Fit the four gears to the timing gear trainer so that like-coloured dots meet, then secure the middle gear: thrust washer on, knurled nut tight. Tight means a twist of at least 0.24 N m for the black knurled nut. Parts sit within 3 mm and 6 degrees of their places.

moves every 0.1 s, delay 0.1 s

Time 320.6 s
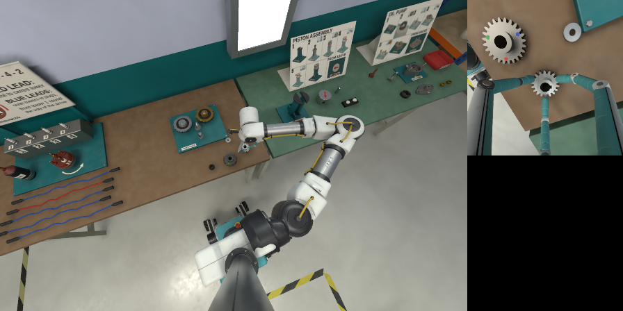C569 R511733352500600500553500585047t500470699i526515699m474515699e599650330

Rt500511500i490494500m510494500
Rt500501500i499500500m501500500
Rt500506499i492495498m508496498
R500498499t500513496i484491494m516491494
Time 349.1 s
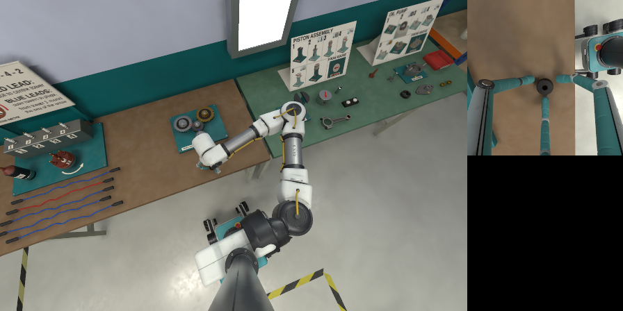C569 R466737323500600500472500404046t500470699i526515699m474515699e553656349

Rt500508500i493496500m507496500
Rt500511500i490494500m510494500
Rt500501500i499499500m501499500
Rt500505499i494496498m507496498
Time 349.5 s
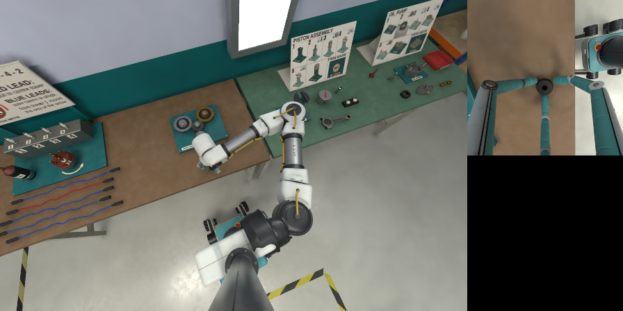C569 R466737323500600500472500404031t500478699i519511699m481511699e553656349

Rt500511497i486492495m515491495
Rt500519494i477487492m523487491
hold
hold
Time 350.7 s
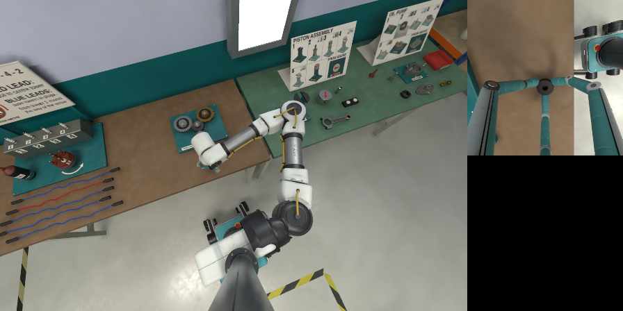C569 R466734323500600500473500404025t500481698i517509699m484510699e553654349

R488469532500476500500
R481475548500469499500e493485500
R476481561500464499500
R474482566500463500500
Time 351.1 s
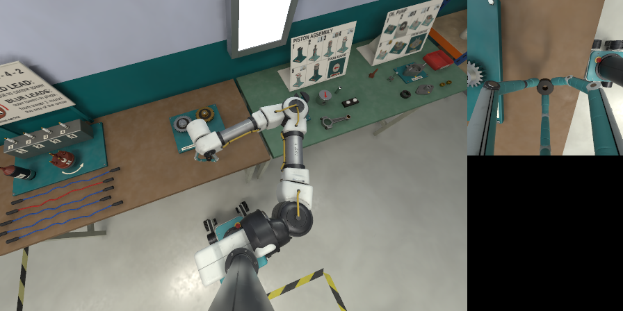C569 R462724334500600500500500400025t500481698i517509699m484510699e552649349

R473483568500462500500
R474483569501462501500
R473483569501461501500e471496501
R474484568501462501500e467495500
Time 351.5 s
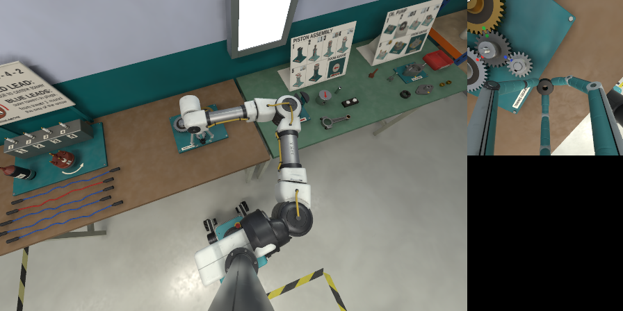C569 R453719357500600499542499409025t500481698i517509699m484510699e545647350

R475487566502462500500i478489491e463497499
R477492561502465500500e461501498
R482499546502471501500e469504498
R488504530501479501500
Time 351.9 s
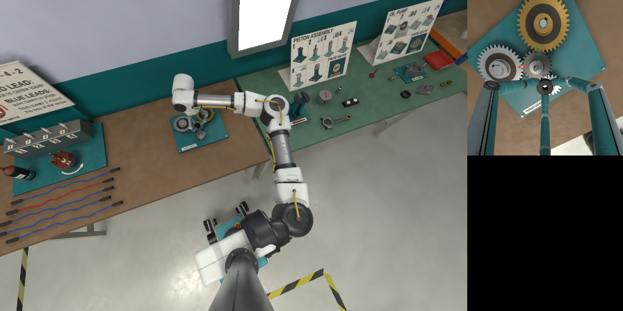C569 R445715378500600499575499434025t500481698i516510698m483510699e534645349

R494504514501487501500
hold
R499500500
R500500499501500500500
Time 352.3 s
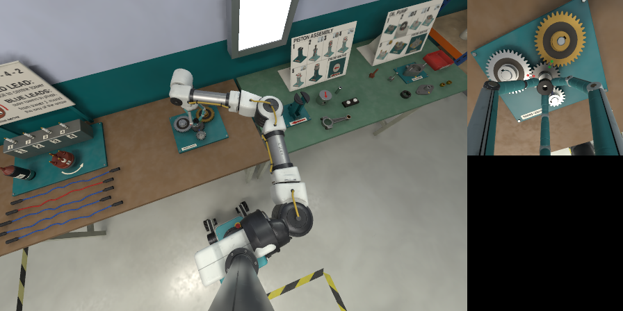C569 R443717384500600499584500445025t500481698i516510698m483510699e529647348

Rt500515496i479487492m522488492
hold
R500500498501500500500
R499502498
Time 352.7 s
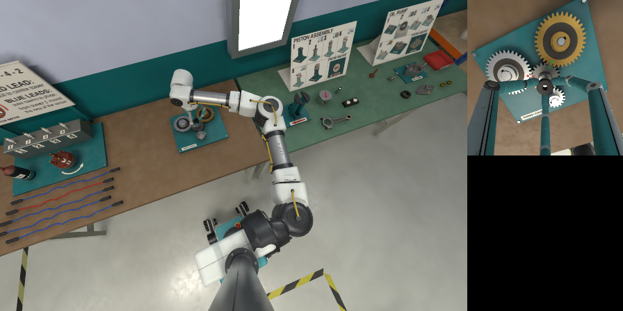C569 R443717384500600500584500445025t500481699i517509699m484510699e529647348

R500505498501500500500i478489491
R500507499
R500507499
R500507499
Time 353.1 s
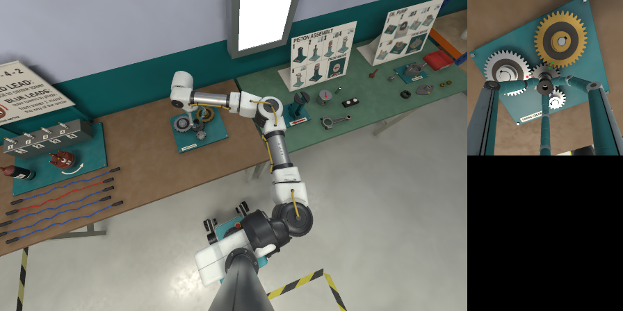C569 R443719384500600501584501445025t500481699i517509699m484510699e529648349

R499505499
hold
hold
R500500499500524500500
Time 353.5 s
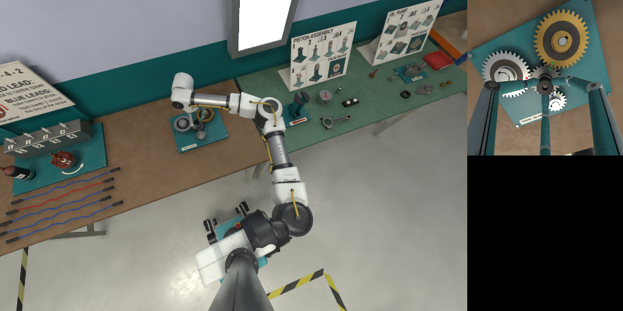C569 R443721384500600501584501445025t500481699i517509698m484510699e529649349

R500500499500548500500e498499500
R500500499500567500500m521486491
R500500499500574499500
R500500499500576499500e496499499
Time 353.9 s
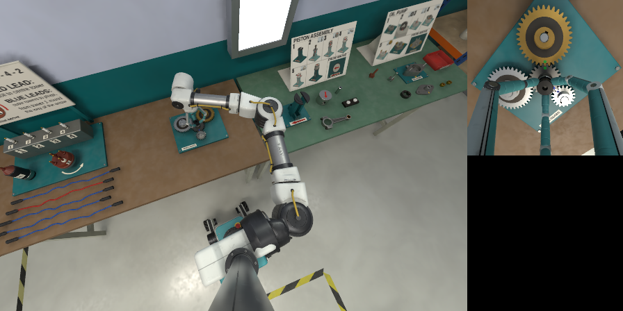C569 R443721384500600501548501412025t500481699i517509698m484510699e529649349

R500500499500577499500
R500500498500577500500
R500500498500577500500e498499500
R500500499500576500500
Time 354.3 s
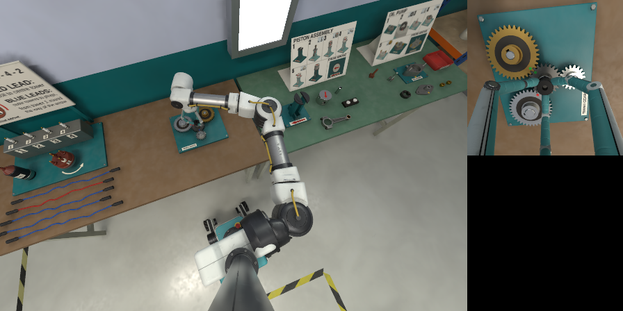C569 R443721384501600500464500407025t500481699i517509698m484510699e528648349

R500500499500576500500
R500500498500576499500i478490491e499498499
R500500498500576500500
R500500498500576500500
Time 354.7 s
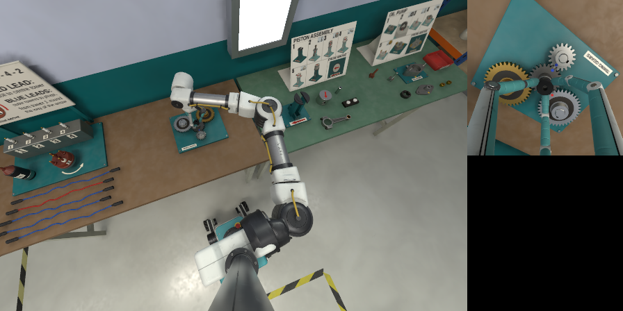C569 R443721384500600500410500456025t500481699i517509698m484510699e528648349

R500500498500576500500e499498500
R500500499500576500500
R500500499499576500500
R500500499500576500500e500498500
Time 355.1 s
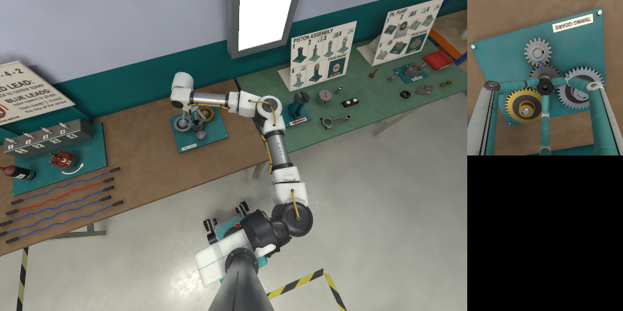C569 R443721384500600499408500540025t500481699i516510698m484510699e528647349

R500500498500576500500
R499500498500576500500e500496500
R499500498500577500500
R500500499500577500500e499498500
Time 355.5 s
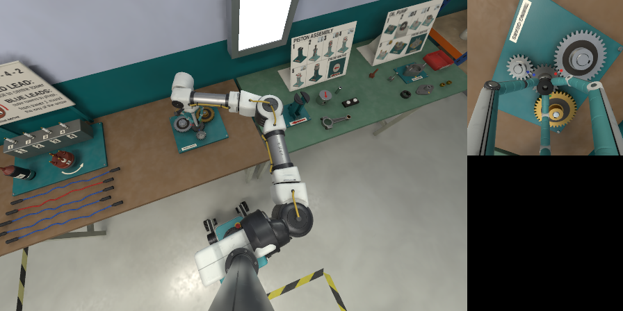C569 R443721384500600500480500598025t500481699i517509698m484510699e529645348

R500500499500576500500
R500500498500576500500e499497500
R500500498500576501500
R500500499500576500500e500495499
